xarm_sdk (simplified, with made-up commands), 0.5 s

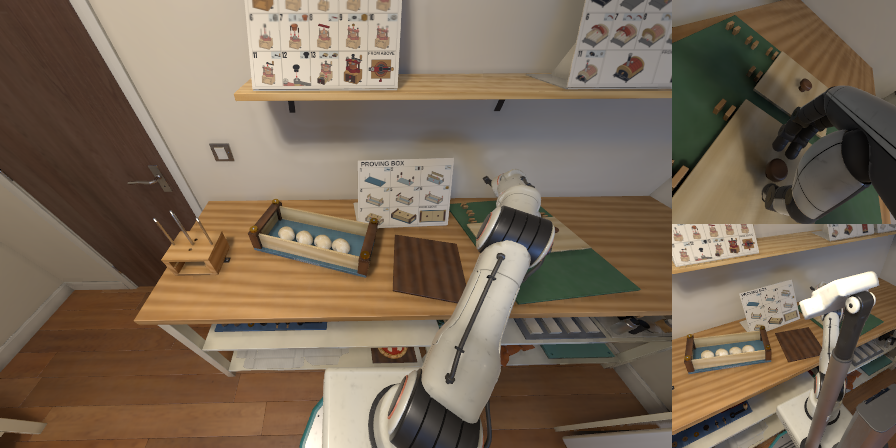R 680 -551 941, 0 -2 -100, 11 -99 2, 46, tips 21 32 176, 34 100 178, 9 100 178, -14 57 93, -30 55 84. Base. Head 0 44. Camera 24 154 1615, 72 0 -70, 0 -100 0
arm.set_servo_cartesian([679.8, -551.1, 941.2, 178.9, 0.0, 6.5])
arm.set_gripper_position(289)
arm.move_thumb(21.2, 32.4, 176.3)
arm.move_index(33.9, 99.7, 178.0)
arm.move_middle(8.9, 100.3, 177.8)
arm.move_ring(-13.8, 56.6, 93.4)
arm.move_little(-30.2, 55.4, 84.4)
base.move(0.0, 0.0, 0.0)
head.move(0.1, 44.0)

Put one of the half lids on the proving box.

arm.set_servo_cartesian([680.2, -551.5, 923.1, 178.9, -0.1, 6.5])
arm.set_gripper_position(252)
arm.move_thumb(21.1, 36.5, 176.3)
arm.move_index(33.9, 94.7, 178.0)
arm.move_middle(8.9, 95.3, 177.8)
arm.move_ring(-13.9, 56.6, 93.4)
arm.move_little(-29.5, 55.5, 84.5)
